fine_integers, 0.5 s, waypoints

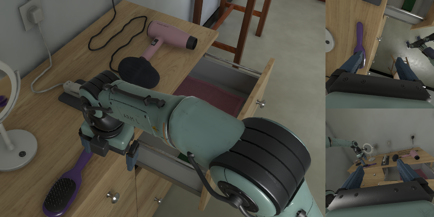R 228 -62 324, 55 83 -7, 83 -56 -9, 94. L 304 472 139, 14 0 -99, -61 -79 -9, 94. Camera -156 499 779, 65 -20 -73, -27 -96 3
22777,-6218,32364,-17079,-8221,-15185,9400,30352,47185,13889,-29177,10052,-2072,9400

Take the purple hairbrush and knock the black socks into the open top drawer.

22812,-6211,32357,-17080,-8217,-15179,9400,41280,51790,6929,-27783,8570,5005,9400
